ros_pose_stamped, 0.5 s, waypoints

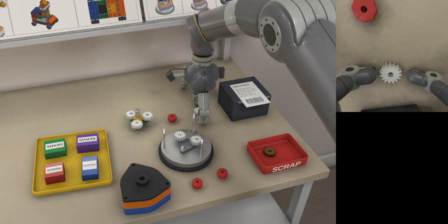R 751 138 803, 0 0 -100, 100 -8 0, 43, tips 0 -34 158, 30 125 157, 0 32 159, -30 125 156. Base. Camera -134 397 1514, 78 -14 -61, -18 -98 0
pose: {position: {x: 0.7513, y: 0.1383, z: 0.8033}, orientation: {x: 0.735, y: 0.678, z: -0.002, w: 0.001}}
gripper: {position: 0.0431}
thumb: {thumb_x: 0.0000, thumb_y: -0.0344, thumb_z: 0.1577}
index: {index_x: 0.0303, index_y: 0.1246, index_z: 0.1569}
middle: {middle_x: 0.0000, middle_y: 0.0320, middle_z: 0.1594}
ring: {ring_x: -0.0303, ring_y: 0.1253, ring_z: 0.1563}
base: {forward: 0.0000, left: 0.0000, turn_left: 0.000}

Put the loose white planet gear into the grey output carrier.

pose: {position: {x: 0.7507, y: 0.1384, z: 0.8013}, orientation: {x: 0.735, y: 0.678, z: -0.001, w: 0.002}}
gripper: {position: 0.0325}
thumb: {thumb_x: 0.0000, thumb_y: -0.0279, thumb_z: 0.1576}
index: {index_x: 0.0303, index_y: 0.1249, index_z: 0.1566}
middle: {middle_x: 0.0000, middle_y: 0.0270, middle_z: 0.1600}
ring: {ring_x: -0.0303, ring_y: 0.1261, ring_z: 0.1564}
base: {forward: -0.0001, left: 0.0000, turn_left: 0.000}
